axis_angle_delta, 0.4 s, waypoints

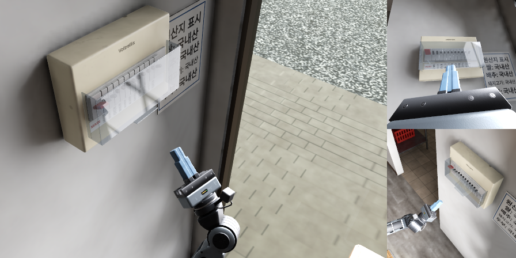R 813 -221 1456, 75 -14 64, -23 -97 7, 0. Camera 428 329 2133, 40 -63 -66, -82 -57 6

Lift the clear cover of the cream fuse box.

position: 0.9 -0.6 -1.4; rotation: 0.46 0.87 0.17 13.7
